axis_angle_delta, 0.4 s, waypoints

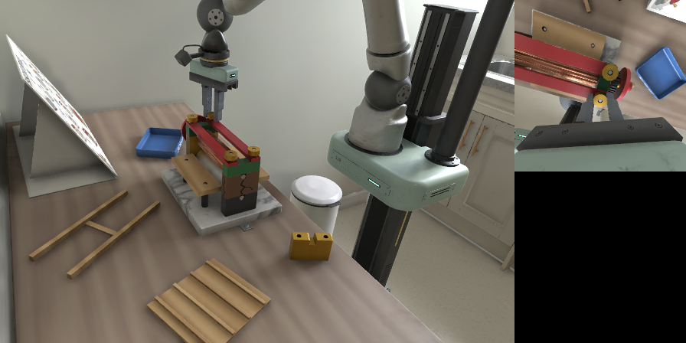R 488 -128 167, 0 0 -100, 38 -93 0, 23. Base. Camera 851 637 506, -48 -72 -50, -86 51 8

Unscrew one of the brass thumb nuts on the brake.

position: 0.0 0.0 0.0; rotation: 0.00 0.00 1.00 47.2; gripper: 0.0
base: 0.0 0.0 0.0
